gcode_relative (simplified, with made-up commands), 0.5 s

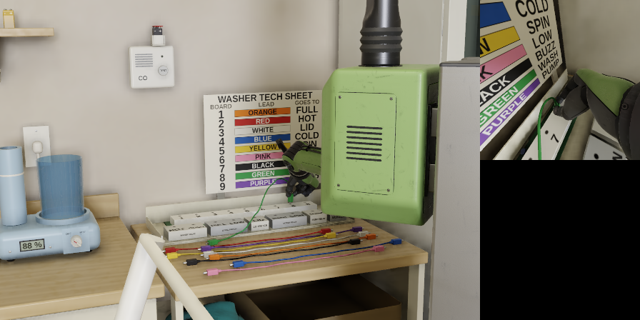R 530 -742 70, 61 -24 -76, -45 -89 -7, 1, tips 15 36 124, 16 59 125, 6 45 62, -10 43 56. Base. Camera -249 1024 542, 47 -86 -19, -88 -47 -1

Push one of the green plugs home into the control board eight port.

G91 G1 X-0.1 Y0.5 Z-0.1 A0.2 B-0.1 C0.1 S0.1
